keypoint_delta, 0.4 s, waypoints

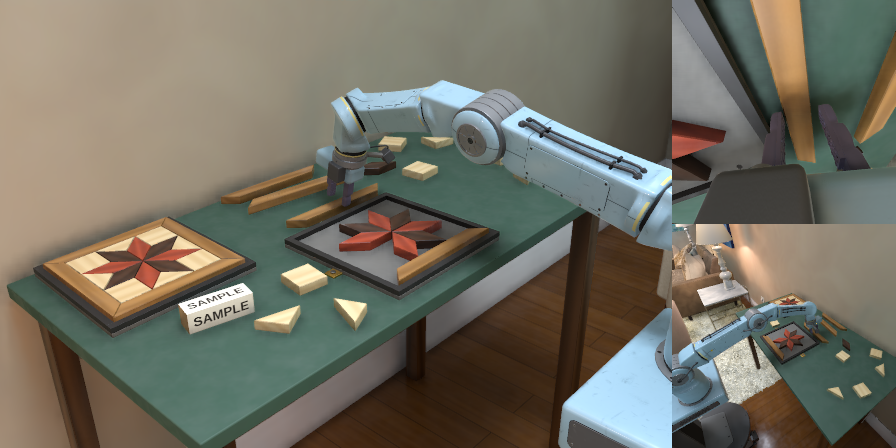R -9 627 1400, -14 98 16, -66 -21 73, 35. Base. Camera 659, -2 44 90, 100 4 0

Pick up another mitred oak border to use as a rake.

R500515500492497510509503491 B500500500
